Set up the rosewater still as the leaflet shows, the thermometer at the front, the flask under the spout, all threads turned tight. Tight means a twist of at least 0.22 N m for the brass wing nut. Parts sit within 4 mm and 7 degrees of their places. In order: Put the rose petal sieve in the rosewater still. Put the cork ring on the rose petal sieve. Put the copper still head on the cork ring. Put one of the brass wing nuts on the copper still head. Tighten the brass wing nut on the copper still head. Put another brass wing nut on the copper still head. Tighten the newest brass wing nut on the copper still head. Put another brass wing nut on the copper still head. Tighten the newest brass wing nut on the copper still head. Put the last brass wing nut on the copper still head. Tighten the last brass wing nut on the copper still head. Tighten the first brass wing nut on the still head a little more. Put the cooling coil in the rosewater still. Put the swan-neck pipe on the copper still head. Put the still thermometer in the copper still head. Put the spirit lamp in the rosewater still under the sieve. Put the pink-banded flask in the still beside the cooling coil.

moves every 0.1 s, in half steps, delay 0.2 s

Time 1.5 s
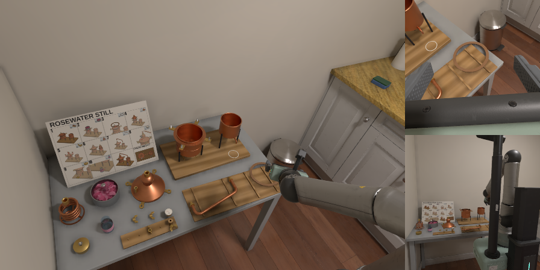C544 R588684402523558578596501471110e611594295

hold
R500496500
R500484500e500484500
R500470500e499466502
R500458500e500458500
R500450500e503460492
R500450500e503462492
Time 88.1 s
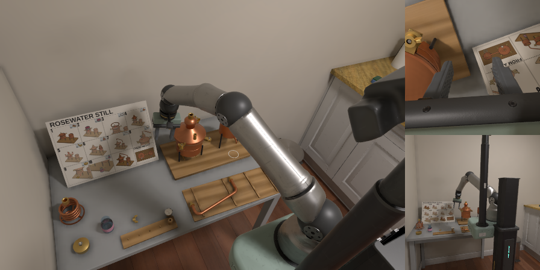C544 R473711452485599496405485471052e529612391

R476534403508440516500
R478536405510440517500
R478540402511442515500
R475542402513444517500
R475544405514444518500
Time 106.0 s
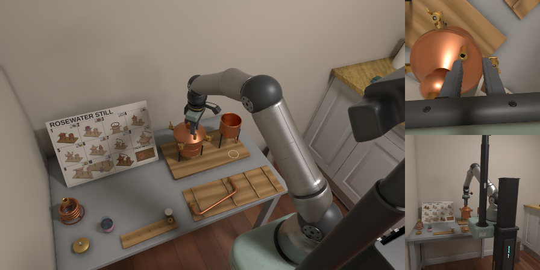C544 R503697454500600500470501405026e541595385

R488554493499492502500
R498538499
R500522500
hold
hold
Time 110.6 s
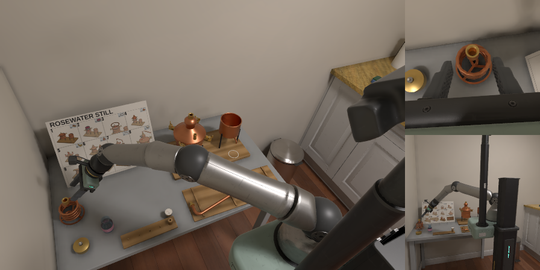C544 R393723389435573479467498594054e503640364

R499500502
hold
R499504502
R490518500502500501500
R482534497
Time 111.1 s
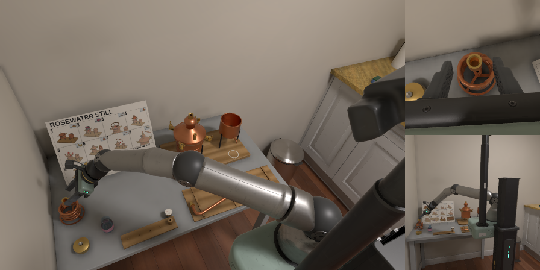C544 R390726387433571478470501595054e502645364

R479540495
R482534497
R491520499
hold
R500500500
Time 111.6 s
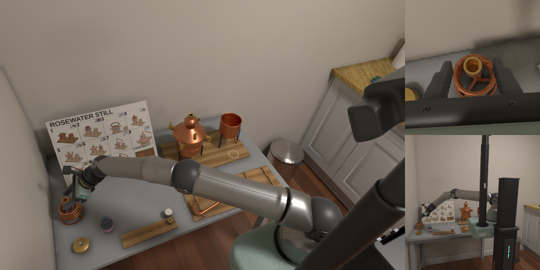C544 R386734387433571479470500595054e501656365

hold
hold
hold
R500500500500500500460
R500500500500500500460
R500500500500500500460
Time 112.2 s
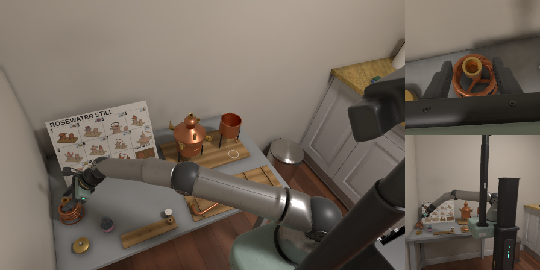C544 R385735387432571479470500595054e501657365

R500500500500500500477
hold
hold
R500488500
R500468500
R503446502e502456484
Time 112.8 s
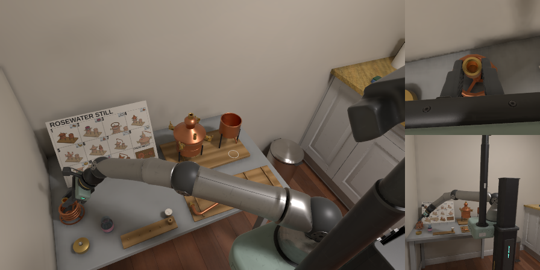C544 R385735387432571479470500595023e501657365

R511434508500502500500e502440487
R529426521500506500500
R554418537500512500500
R572418550500514500500
R580424553500514500500
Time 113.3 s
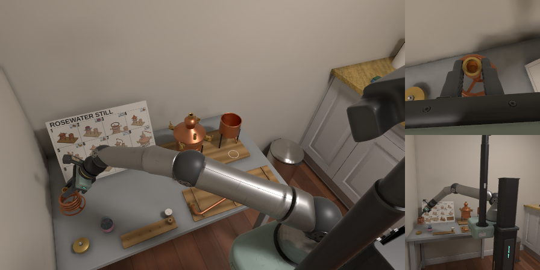C544 R390718390432570481473500596023e502642363

R583430556501514498500e547402500
R586432558501514498500e550412499
R588436559500514500500e554420505
R590438560498514499500e554428507
R591440562498514499500e555434506
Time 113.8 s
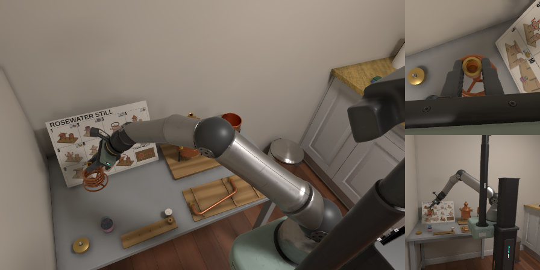C544 R413698405430571492487499599023e515612364

R591444562500514500500e555442506
R592446564500514500500e555448506
R593446566500514500500e555452506
R594448564500514500500e554456505
R594452564500514500500
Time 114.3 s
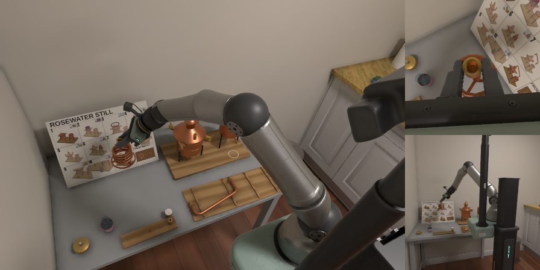C544 R439682422429570501501500600023e531594365

R596454565501514498500
R595454567501514498500
R596456565500514500500
R598460566500514500500
R598462566500514500500e536482504
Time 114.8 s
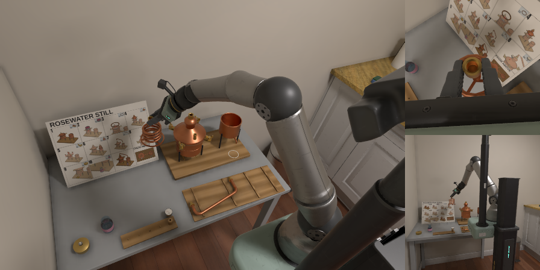C544 R468668442430571512516500599023e548582367

R599464565500514500500
R599468565500514500500
R601470569500516500500
R601476569500516500500
R602480567500516500500
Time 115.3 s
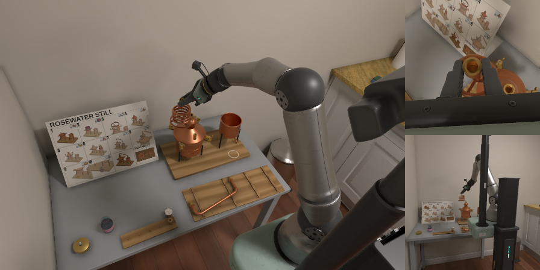C544 R493659458432571520528500596023e557578369

R602486567500516500500e512504524
R602494567500516500500
R601504569500516500500
R604516568500516500500
R599532565502516501500
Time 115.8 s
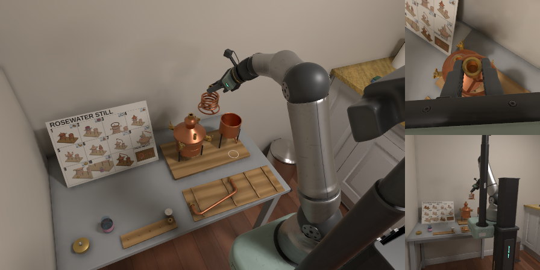C544 R522656477436571530543500590023e562579375

R591550559502518501500
R577572551500516500500e495536558
R559592538500512500500
R537594524501508498500
R522578511
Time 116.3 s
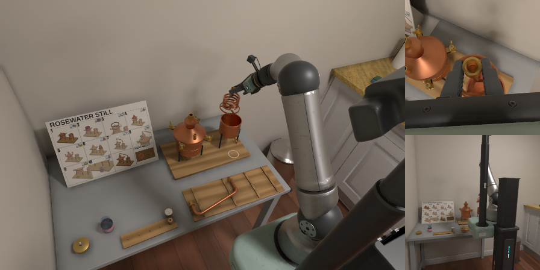C544 R547670494441570539556500583023e564586390

R508550503500502500500
R500520500
hold
hold
hold
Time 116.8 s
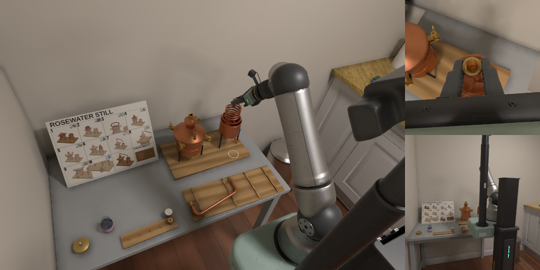C544 R551685496442570541558500581023e563593400

R500520500
R500544500
R500566500e487532528
R500574497
R498568499
R502552501
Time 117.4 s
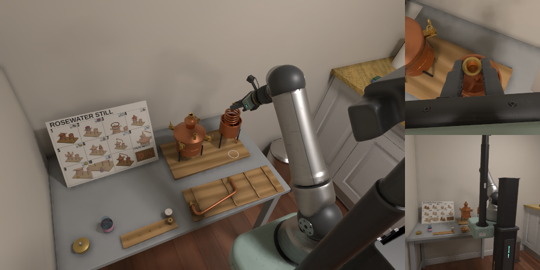C544 R551694496442570541558500581023e562597404

R501536498
R501524498
R500512500
R500504500
hold
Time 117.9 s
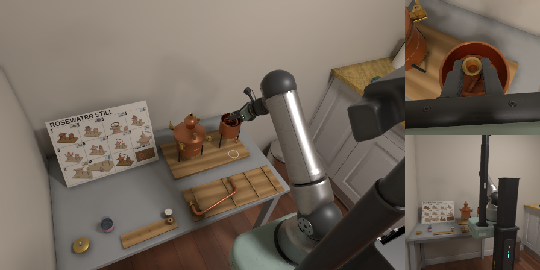C544 R550707496442570541558500581023e561604410

hold
R500502500498500499510
R500502500498500499507
hold
hold
Re508496499
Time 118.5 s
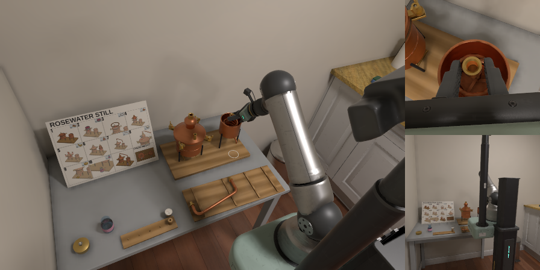C544 R551708496443571541558500581030e561605410

Re529488501
Re545482503
Re549482504
Re549484504
Re549488504
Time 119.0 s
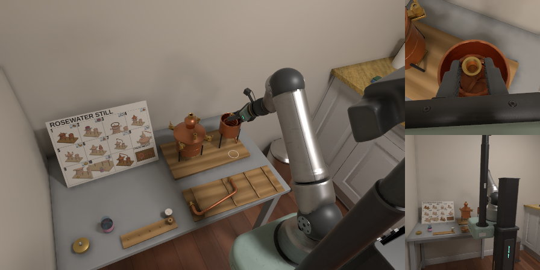C544 R551708496443571541558500581030e567602410

R501494498e546486499
R510478493
R515460486500500497500
R516450482498502493500
R511450471490504483500
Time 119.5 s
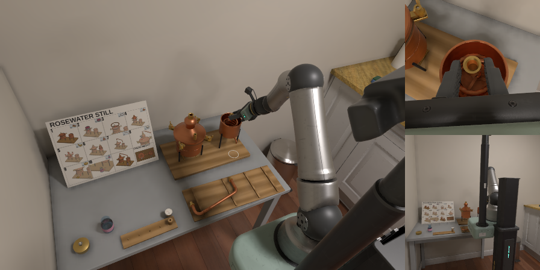C544 R552705495443571541558500581030e578598410

R511458448483508465500
R509466427477512453500
R510476418476514448500
R512486412475514447500
R512492402475514447500
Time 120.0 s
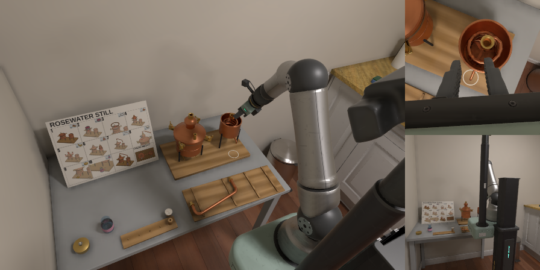C544 R555693481468589533563493577030e571586393

R512496395479514450500
R508508397494514468500
R502522405510514490500
R497544426523514509500
R491562451533514522500
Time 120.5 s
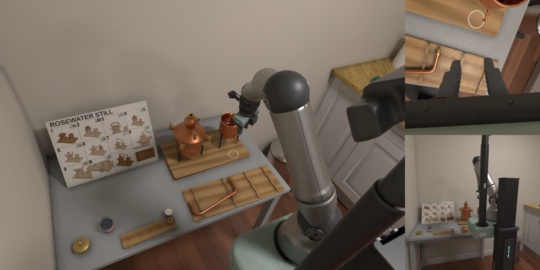C544 R558693454508597522568479570030e551582371

R496554472529510521500
R499530487519506514500
R498522496513504509500
R496522499509504509500
R497520500509504509500
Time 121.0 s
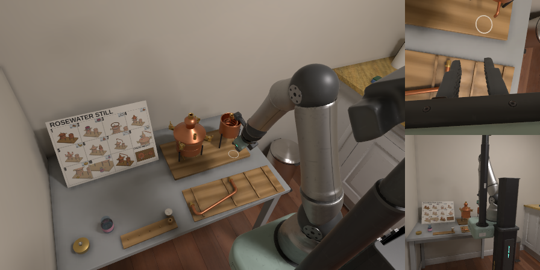C544 R556705444497590544578475557030e564576369

R494518501511502508500
R493518500511502508500
R493518500510502510500
R489534509515504516500
R474564528529508528500e516572621
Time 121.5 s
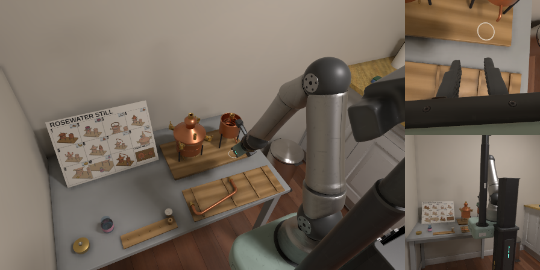C544 R555710444492584553582475552030e575577381

R468584534534508538500e507614654
R476586512533506539500
R490582490533504536500
R503582465530504534500
R517580443525502530500
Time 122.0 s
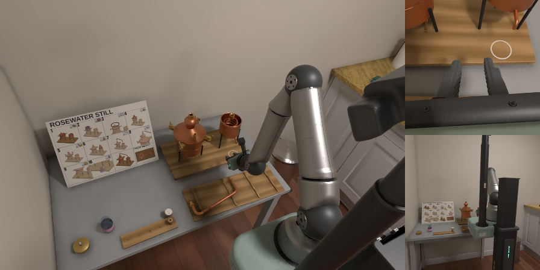C544 R550729449474562574590488541030e579600412

R523566435519500521500e517672565
R521550444512500511500e540636539
R516530465e540578519
R508512486e518530506
R500504497
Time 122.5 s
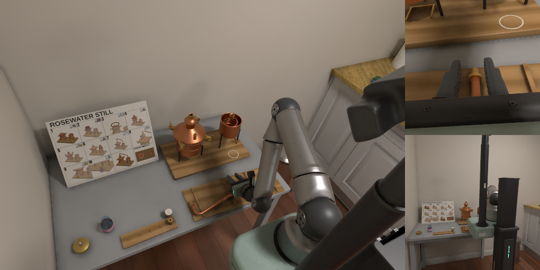C544 R554746435465542584592500538030e585645434

R500502500500500500500
hold
R499512502e515512503
R499526504e532528506
R503530502498500499500e536534504
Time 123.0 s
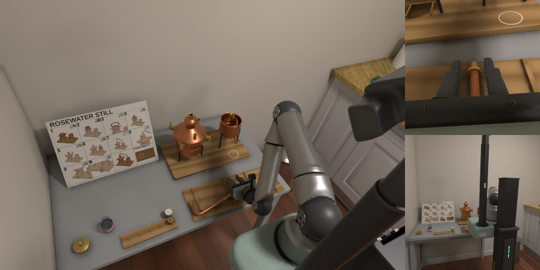C544 R554747434465541584592500539030e588649435

R502528497e529532504
R501520496
hold
hold
R501500498500500500469
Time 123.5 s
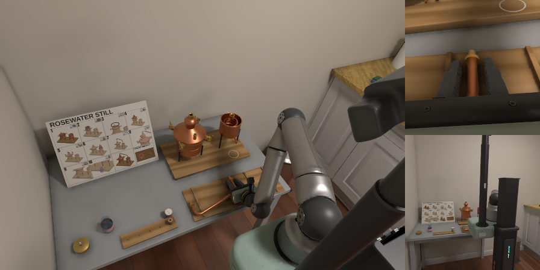C544 R554754434465542584592500539030e595657436

hold
hold
hold
hold
R494496508493494492500e517470497
R485488517485486479500e521430491
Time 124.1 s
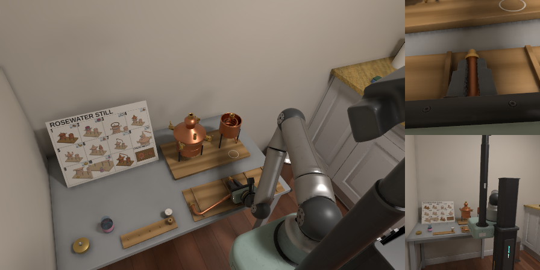C544 R554754434465542584592500539012e595658436

R482484521481484471500
R478482523478482466500
R476480522478482466500
R476480520479484467500
R471480519480486466500
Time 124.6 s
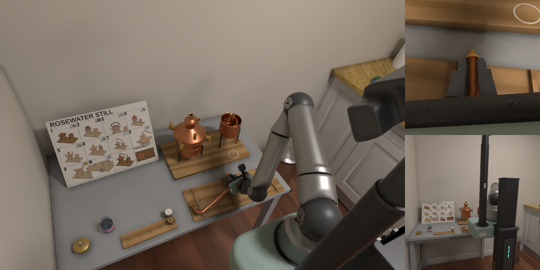C544 R550751439467562571584485552012e594637433

R471478519483486465500
R472476514485488469500e422422443
R476474512487490473500e425432440
R483458513489494482500e456434441
R497442515486502492500e490428439
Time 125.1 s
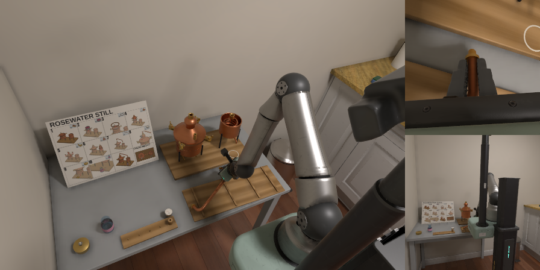C544 R542745444480580556569471566012e577612420

R508436526482508497500e500428436
R511438535478510496500
R512440541474512496500
R509446541475512497500
R504450542480510497500e412492438
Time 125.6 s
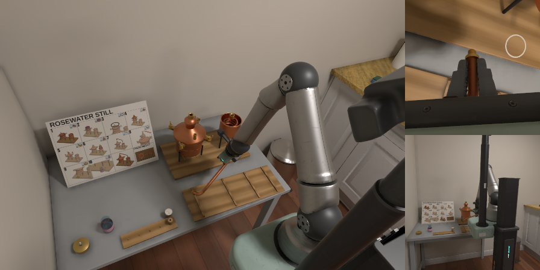C544 R543729451489590542570477568012e570593403

R505454541481508496500e426506459
R512456541479510495500e442516478
R513446557473514493500e451528499
R516432573465518490500
R520430581461520489500
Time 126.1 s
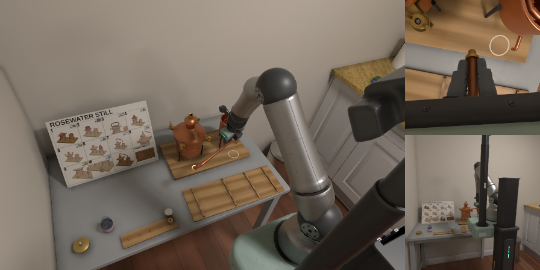C544 R545715463495597523576489564012e551591388

R521434583461520486500
R519446573463518486500
R515460561469518488500
R516470556471516489500
R513488549474514488500
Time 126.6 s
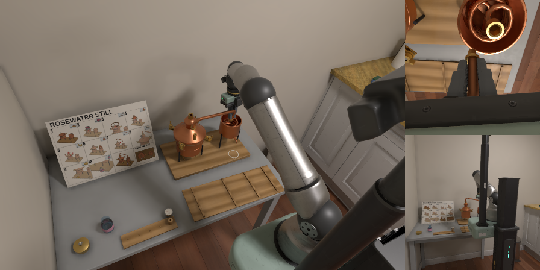C544 R549697485508599488586499551012e546607404

R510508540475512490500
R507510520484506495500
hold
hold
hold
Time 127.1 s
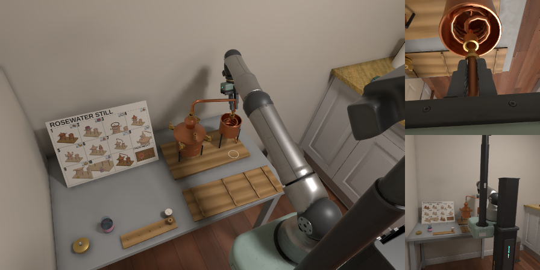C544 R552695495515594468591500542012e556633424

hold
hold
R500508500500502500500
R499516502
R497516500
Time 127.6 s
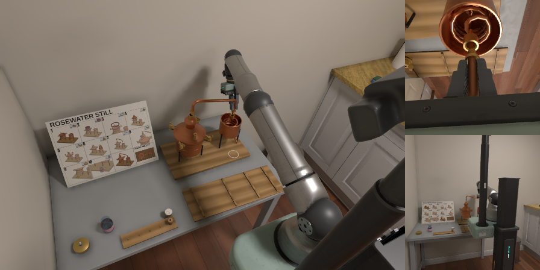C544 R552695494515594468591500542012e556633424

R500514500
R500514500
R502516501
R502518501
R502516501
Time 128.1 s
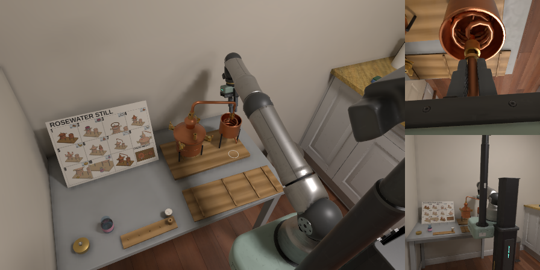C544 R552699494513594467591502541012e556635424

R502512501
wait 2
R500498500
R500488500
R500480500
R500480500502502497500
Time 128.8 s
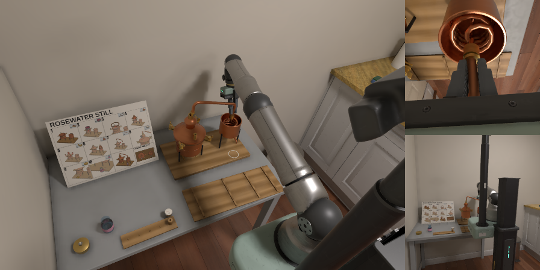C544 R552701495513594467591502541013e556635425

R500484500500506500500
R500486500498508503500
R500492500498506503500
hold
hold
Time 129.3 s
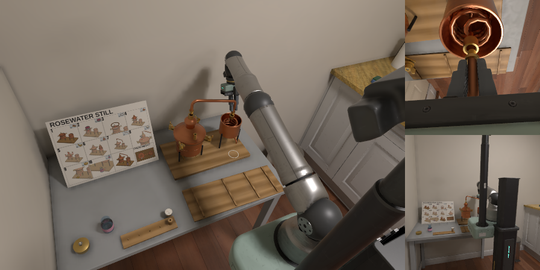C544 R552696495512594467593501538012e557634424

hold
R503508500
R501516498
R500518500
R499516502
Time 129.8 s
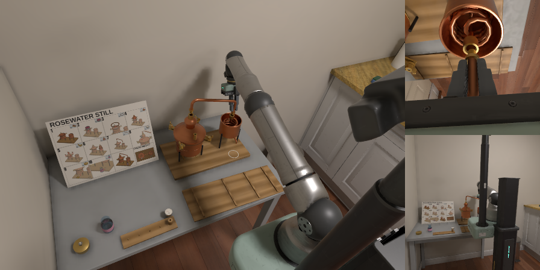C544 R552697494512594467593502537012e557634425

R500516500
R500516500
R502510501
hold
R500506500
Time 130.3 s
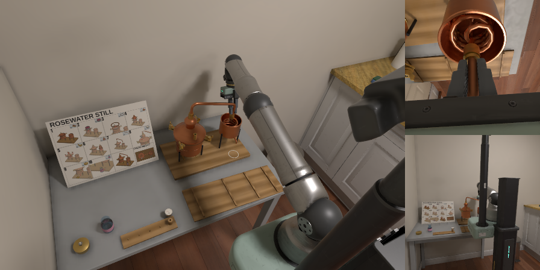C544 R552701494512594467593502537012e557635425

hold
R500506500502500501540
R500506500502500501540
R500506500499500502540
R500500500499500502511
hold
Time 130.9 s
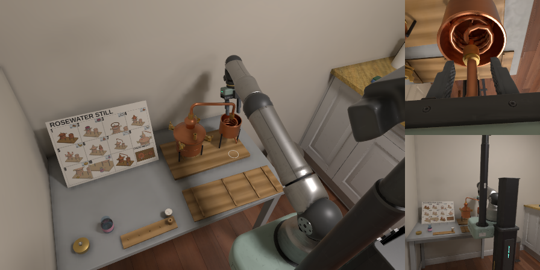C544 R552702494511594467593502537053e556635425

hold
R498498503503500500500
R491490519515500503500
R486480532526500509500
R487468528523500509500
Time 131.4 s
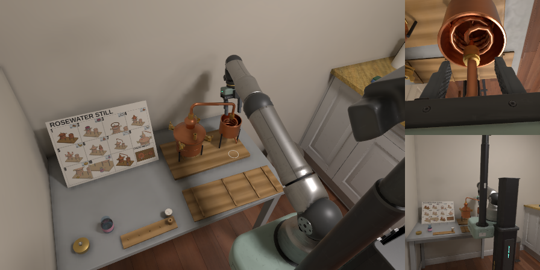C544 R552701495511594469593502537058e556635425

R491460519514500505500
R496454509506500502500
R499448502
R499442494502500501500
R495438486503498502500
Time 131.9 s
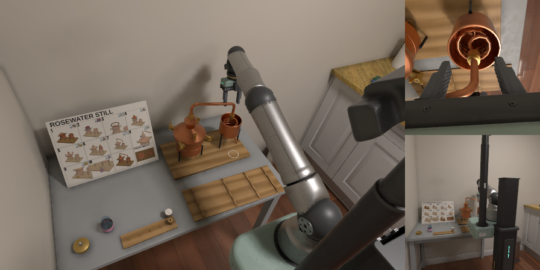C544 R549691501506598483593501537058e556627421

R480444460507494508500
R466454435511490513500
R457474414514488515500
R454502404514488515500
R450522399514488515500
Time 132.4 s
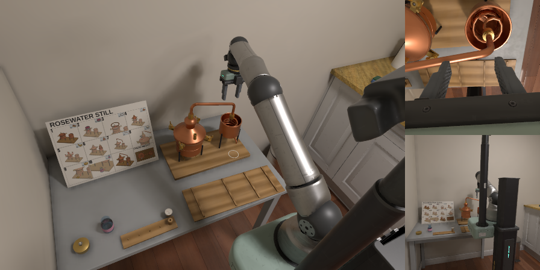C544 R544676490499599490590505542058e553609409

R448532398515488513500
R450538399513490512500
R452542400513490512500
R454546404513490512500
R454550404513490512500
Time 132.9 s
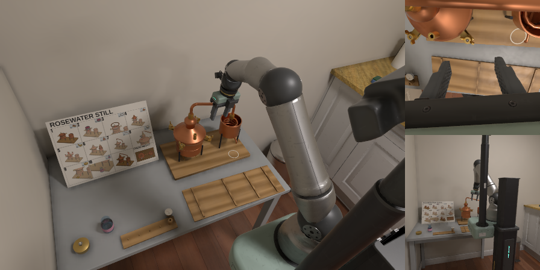C544 R529684462485599503584511553058e551587382

R452552406515490511500
R451552407515490511500
R452554410513490509500
R453558411513492509500
R465546432511494508500
